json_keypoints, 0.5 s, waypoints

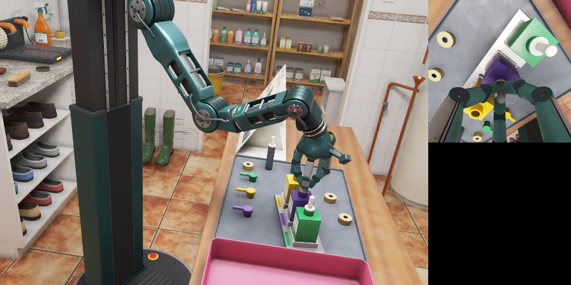R 600 58 146, -3 0 -100, -74 -67 2, 12, tips 0 -11 153, 13 7 152, -15 9 152. Base. Camera 885 -862 692, -49 76 -44, 82 57 7
{"arm": {"points": [603.2, 57.8, 265.7, 611.9, 68.4, 145.4, 588.0, 47.0, 146.1], "thumb": [0.0, -11.2, 152.7], "index": [12.7, 7.3, 152.3], "middle": [-14.8, 8.6, 152.2]}, "base": [0.0, 0.0, 0.000]}

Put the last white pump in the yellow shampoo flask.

{"arm": {"points": [602.8, 58.2, 273.7, 619.7, 76.1, 153.2, 579.5, 39.9, 154.3], "thumb": [0.0, -24.5, 152.7], "index": [22.0, 12.2, 152.6], "middle": [-22.8, 12.9, 152.6]}}
